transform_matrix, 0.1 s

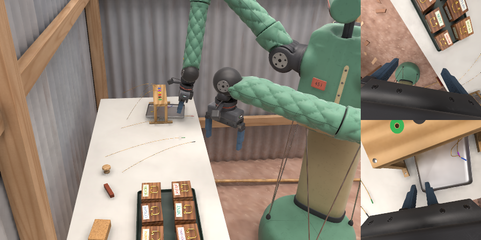R 371 -657 856, 16 -20 -97, -78 -63 0, 22. L 783 -115 1091, 0 0 -100, 0 -100 0, 110. Camera 1665 442 1740, -67 -56 -49, -65 76 0
right matrix: 0.608 -0.778 0.158 0.371 -0.753 -0.628 -0.196 -0.657 0.252 0.000 -0.968 0.856; gripper: 0.022
left matrix: 1.000 0.000 -0.002 0.783 0.000 -1.000 0.003 -0.115 -0.002 -0.003 -1.000 1.091; gripper: 0.110

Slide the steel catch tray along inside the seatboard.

right matrix: 0.610 -0.777 0.153 0.372 -0.753 -0.629 -0.191 -0.655 0.245 0.001 -0.969 0.855
left matrix: 1.000 0.000 -0.001 0.783 0.000 -1.000 0.001 -0.114 -0.001 -0.001 -1.000 1.092
